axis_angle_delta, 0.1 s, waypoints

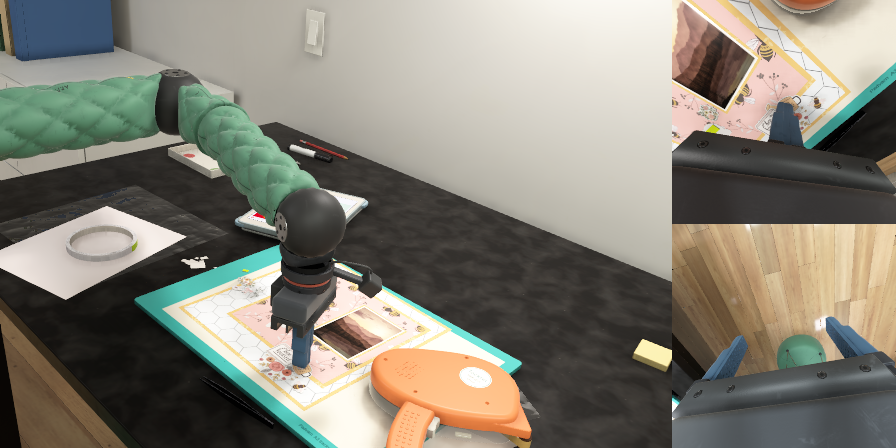R 805 7 174, 0 0 -100, 0 -100 0, 110. L 575 669 26, 0 0 -100, 38 -92 0, 0. Camera 1115 134 603, -61 66 -44, 71 70 8

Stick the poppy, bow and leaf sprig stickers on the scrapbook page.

right position: -0.1 0.0 0.0; rotation: 0.58 -0.81 -0.05 0.1
left position: -4.1 1.6 1.6; rotation: 0.51 -0.52 0.68 0.8; gripper: 3.6
